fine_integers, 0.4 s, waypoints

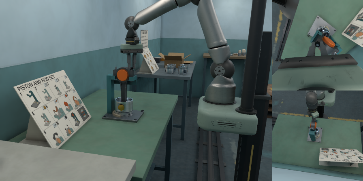R 506 12 1068, 0 -1 -100, 79 61 0, 16. Camera 128 1315 1269, 25 -94 -24, -96 -26 1
50627,1166,106799,13769,28132,-130,1617

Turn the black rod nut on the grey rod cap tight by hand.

50636,1102,106804,25045,18920,-154,18
